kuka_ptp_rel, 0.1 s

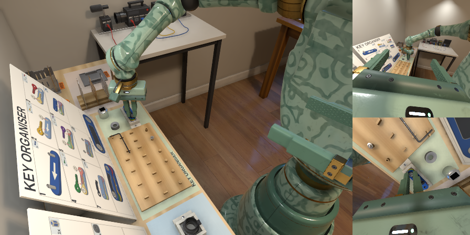R joints 74 66 -93 87 104 -80 165, 452 -445 46, 0 -1 -100, 87 -50 0, 10. L joints 23 28 -20 143 -120 65 -42, 341 17 354, 21 -97 -7, -97 -21 -12, 110. Torso joints 367. Base. Camera 613 134 577, -37 -63 -69, -87 50 1

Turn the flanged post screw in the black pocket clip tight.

R: PTP_REL {A1 -0.56, A2 0.16, A3 0.94, A4 0.23, A5 -0.12, A6 -0.42, A7 -10.84}
